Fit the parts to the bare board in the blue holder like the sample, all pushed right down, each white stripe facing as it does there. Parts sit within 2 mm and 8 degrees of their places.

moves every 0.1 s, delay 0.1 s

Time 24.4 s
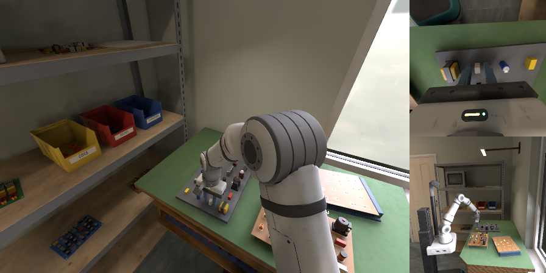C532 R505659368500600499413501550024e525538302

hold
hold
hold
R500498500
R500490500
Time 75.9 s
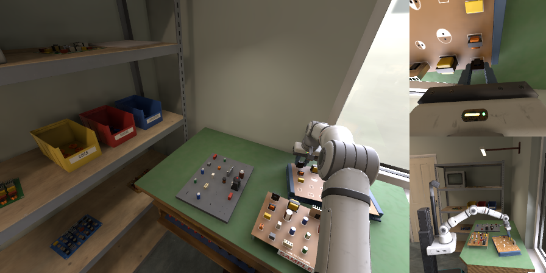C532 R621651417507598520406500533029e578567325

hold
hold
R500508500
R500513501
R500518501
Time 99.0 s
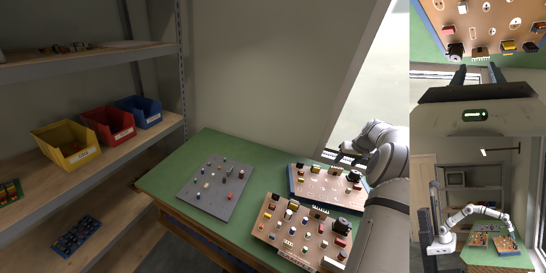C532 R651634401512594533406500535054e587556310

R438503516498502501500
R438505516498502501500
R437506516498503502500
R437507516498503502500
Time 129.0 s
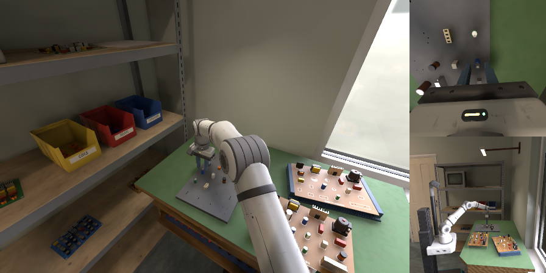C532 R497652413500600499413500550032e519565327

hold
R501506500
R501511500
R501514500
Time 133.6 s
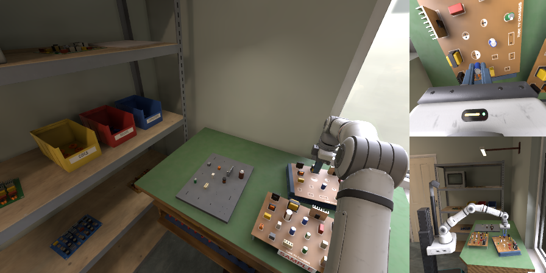C532 R633643395499600500459500409014e587565319

R529516497500493499500
R513516498500497499500
R503511499
hold
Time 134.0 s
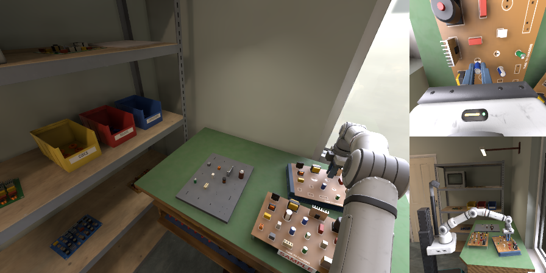C532 R644649394500600500468500405014e592571320

hold
hold
hold
R499502500
R499505501
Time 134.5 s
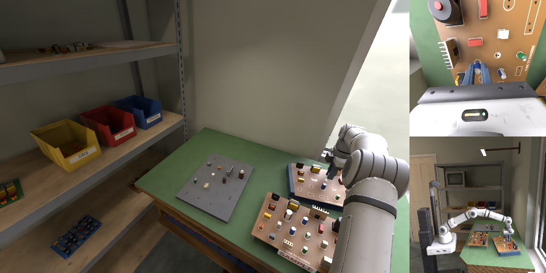C532 R644650394500600500468500405014e592571320

R500507501
R500507500
R500506499
R500505500
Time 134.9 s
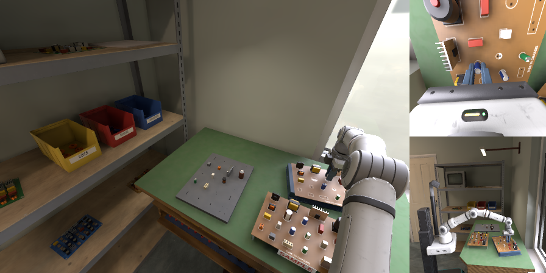C532 R643653394500600500468500405014e592572320

R500504500
hold
hold
R500502500500500500527
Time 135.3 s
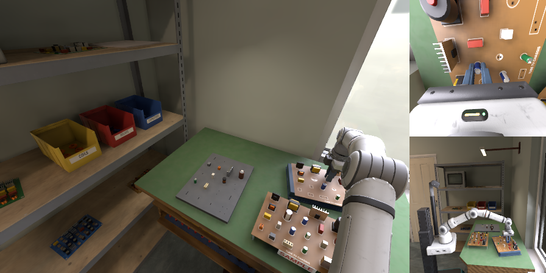C532 R644654394500600500467500405014e592572320

hold
hold
hold
hold
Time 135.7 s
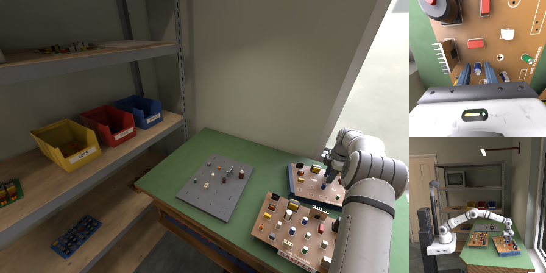C532 R643654394500600500467500405037e592572320

hold
R500493499
R500483499
R494472500500498500500
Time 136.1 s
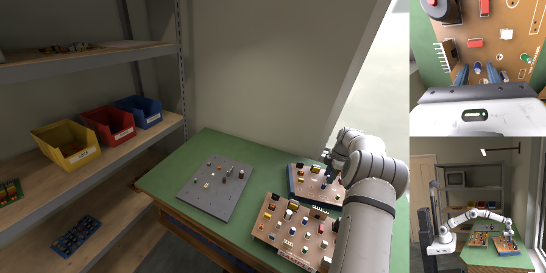C532 R643653394500600500467500405041e592572320

R483464502500495500500
R466467504500490500500
R450479505500483500500
R438492506500478500500
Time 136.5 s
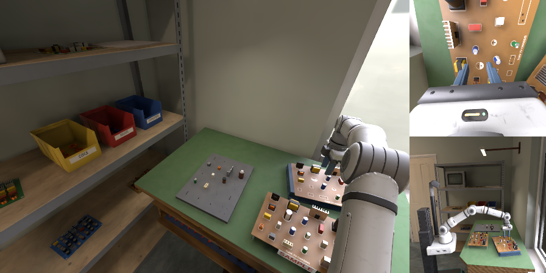C532 R634640396500600500478500403041e587564318

R434497506500474500500
R434500506500472500500
R434502506500471500500
R434503507500470500500
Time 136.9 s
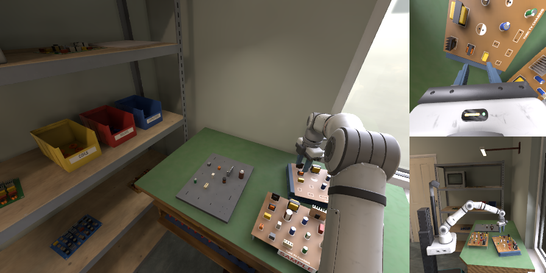C532 R606639399500600500516500401041e573554317

R434502507500470500500
R435503506500470500500
R435505506499471500500
R435506507500472500500
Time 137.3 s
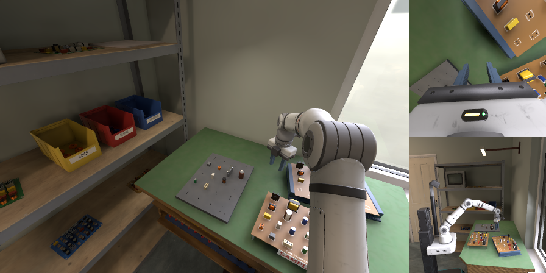C532 R579640402501600500557500418041e560549316

R435507507500474501500
R440507505500478501500
R448510505500482500500
R462513504500488500500
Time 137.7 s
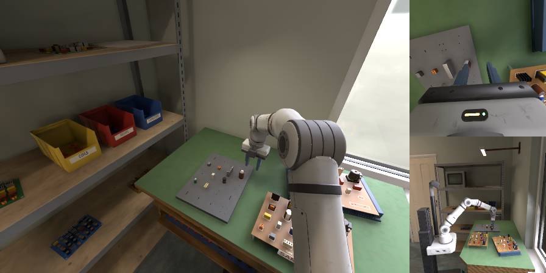C532 R553643405501600500582499442041e548549318

R479516502500494500500
R493513500
R498506500
R499501500500500501500
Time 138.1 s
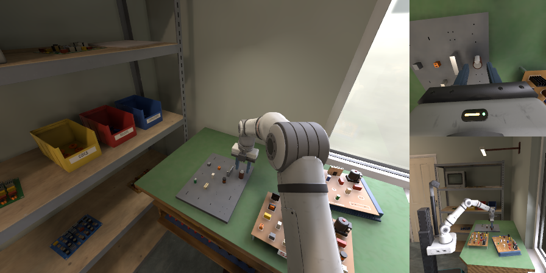C532 R545649406501600500586499450041e543551321

hold
hold
R500506499
R500513498500499501500
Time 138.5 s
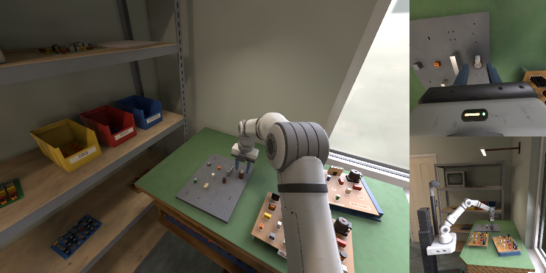C532 R544649406500600500586500450041e543552321

R500516499
R500515500
R500512500
R500509499
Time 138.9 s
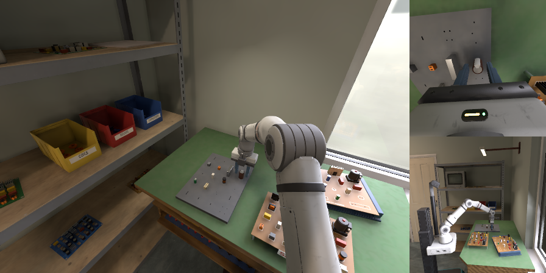C532 R544656405499600500587500451041e543554322

R500505500
hold
hold
hold
R500499499499500500460
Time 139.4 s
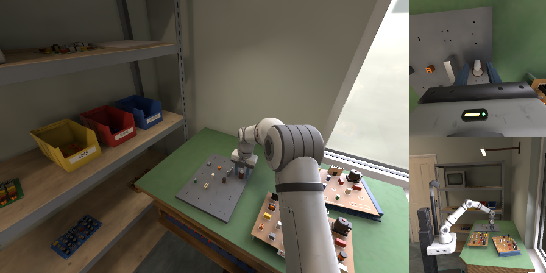C532 R544658405499600500587500451041e543555323

hold
R500500500
hold
hold
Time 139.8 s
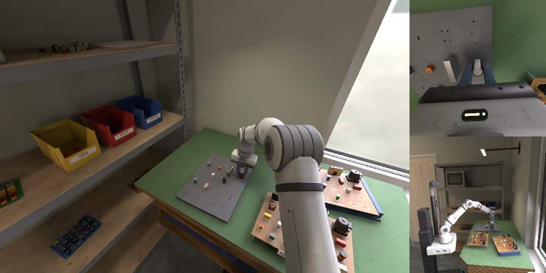C532 R544657405499600499587500451023e543555324

hold
R500495500
R501485500501501500500
R510477499501508500500
R525475497500519500500
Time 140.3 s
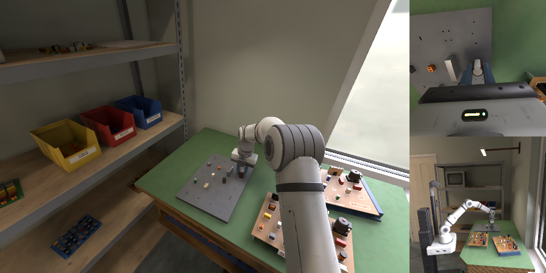C532 R545655405500600499587500450023e543554322

R537480496499529500500
R542486496499535500500
R541489496500537500500
R539491496500538500500
